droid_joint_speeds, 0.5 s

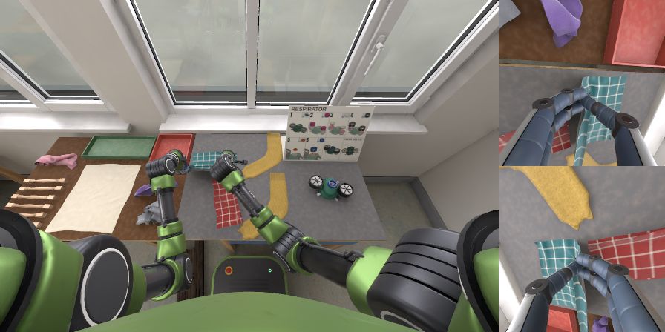R joints -42 15 92 -37 -66 -135, 560 94 862, 26 0 -97, -97 0 -26, 0, tips 0 -8 145, 12 1 146, -12 2 147. L joints 15 -1 112 15 -58 163, 562 315 862, 26 -1 -97, 97 0 26, 0, tips 0 7 144, 12 -2 145, -12 -3 146. Torso joints 606. Base. Head 0 57. Camera 102 1 1599, 54 0 -84, 0 -100 0

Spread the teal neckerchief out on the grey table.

[0.11, 0.17, -0.22, 0.13, 0.04, -0.10, 1.00, 0.000, 0.000, 0.000, 0.000, 0.000, 0.000, 0.000, 0.000, 0.000, -0.06, 0.21, -0.22, -0.09, -0.07, 0.07, 1.00, 0.000, 0.000, 0.000, 0.000, 0.000, 0.000, 0.000, 0.000, 0.000, 0.000, 0.000, 0.000, 0.000, 0.00, 0.00]
